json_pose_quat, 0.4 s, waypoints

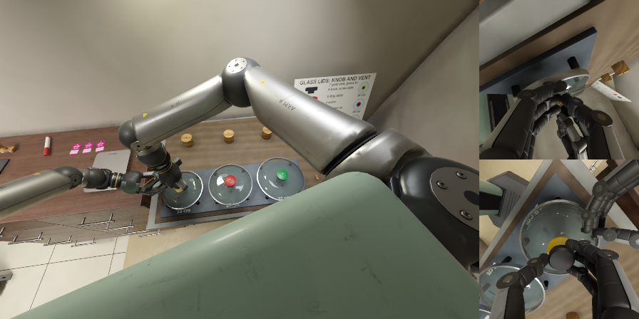R 441 112 117, 0 0 -100, 86 51 0, 38, tips 0 -25 145, 23 19 146, 0 31 147, -23 18 145. L 480 184 82, -21 -79 -57, 76 -50 42, 0, tips 0 12 144, 23 2 144, 0 -3 144, -23 -3 146. Base. Camera 115 -24 735, 47 -20 -86, -38 -92 0
{"right": {"position": [0.441, 0.112, 0.117], "rotation": [0.001, -0.493, -0.870, -0.002], "gripper": 0.038, "thumb": [0.000, -0.025, 0.145], "index": [0.023, 0.019, 0.146], "middle": [0.000, 0.031, 0.147], "ring": [-0.023, 0.018, 0.145]}, "left": {"position": [0.480, 0.184, 0.082], "rotation": [0.369, 0.821, 0.336, -0.278], "gripper": 0.000, "thumb": [0.000, 0.012, 0.144], "index": [0.023, 0.002, 0.144], "middle": [0.000, -0.003, 0.144], "ring": [-0.023, -0.003, 0.146]}, "base": [0.000, 0.000, 0.000]}

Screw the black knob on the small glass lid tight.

{"right": {"position": [0.443, 0.110, 0.117], "rotation": [-0.001, -0.376, -0.927, -0.001], "gripper": 0.043, "thumb": [0.000, -0.028, 0.145], "index": [0.023, 0.023, 0.145], "middle": [0.000, 0.035, 0.147], "ring": [-0.023, 0.022, 0.145]}, "left": {"position": [0.478, 0.183, 0.078], "rotation": [0.366, 0.821, 0.338, -0.280], "thumb": [0.000, 0.010, 0.143], "index": [0.023, -0.002, 0.146], "middle": [0.000, -0.006, 0.147], "ring": [-0.023, -0.002, 0.146]}}
